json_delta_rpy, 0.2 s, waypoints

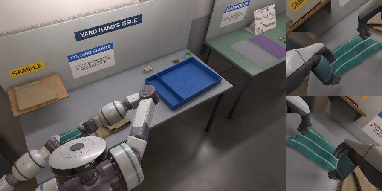R 603 -114 885, 1 -1 -100, 99 12 0, 63, tips 21 17 153, 30 100 154, 6 100 154. L 593 85 884, 1 0 -100, -100 2 -1, 63, tips 21 -16 153, 30 -99 154, 6 -100 154. Base. Camera -400 28 2328, 57 -38 -73, -53 -85 2

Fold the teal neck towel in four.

{"right": {"position": {"x": -1.1, "y": -0.5, "z": -7.0}, "rotation": {"roll": 0.2, "pitch": -2.5, "yaw": 0.5}, "grip": 0.39, "thumb": {"thumb_x": 1.0, "thumb_y": 16.0, "thumb_z": -2.0}, "index": {"index_x": -1.0, "index_y": -9.0, "index_z": -1.0}, "middle": {"middle_x": 0.0, "middle_y": -4.0, "middle_z": -1.0}}, "left": {"position": {"x": -1.3, "y": -0.5, "z": -7.0}, "rotation": {"roll": 0.1, "pitch": -2.1, "yaw": 0.0}, "grip": 0.40, "thumb": {"thumb_x": 1.0, "thumb_y": -16.0, "thumb_z": -1.0}, "index": {"index_x": 0.0, "index_y": 9.0, "index_z": 0.0}, "middle": {"middle_x": 0.0, "middle_y": 4.0, "middle_z": 0.0}}, "base": {"forward": 0.0, "left": 0.1, "turn_left": 0.0}}
